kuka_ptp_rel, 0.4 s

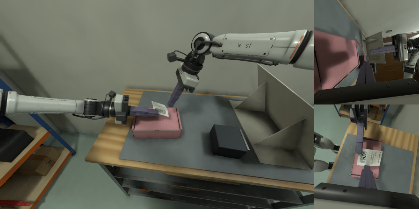R joints 109 25 -111 76 -56 69 133, 540 -63 178, -1 32 -95, 100 1 -1, 0. L joints 97 39 -131 91 -147 -41 -43, 499 7 159, 9 -97 -21, 2 -21 98, 0. Torso joints 366. Base. Head 0 42. Camera 154 0 521, 74 0 -67, 0 -100 0

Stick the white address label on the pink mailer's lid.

R: PTP_REL {A1 -0.95, A2 -0.41, A3 -0.01, A4 -0.75, A5 -0.17, A6 -1.12, A7 -0.25}
R: GRIP(0.1)
L: PTP_REL {A1 -0.08, A2 -0.06, A3 0.00, A4 -0.12, A5 0.01, A6 -0.06, A7 -0.01}
L: GRIP(0.0)
